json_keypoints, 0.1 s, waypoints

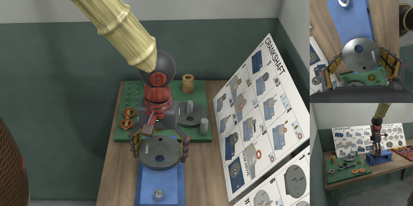R 583 -154 72, -1 -1 -100, -84 54 0, 115. Camera 418 -713 743, 21 74 -64, 95 -31 -4
{"arm": {"points": [584.4, -153.5, 192.0, 640.0, -190.6, 71.7, 526.6, -118.1, 72.2]}}

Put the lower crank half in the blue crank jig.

{"arm": {"points": [584.1, -154.8, 195.3, 635.5, -188.2, 75.0, 530.9, -121.8, 75.6]}}
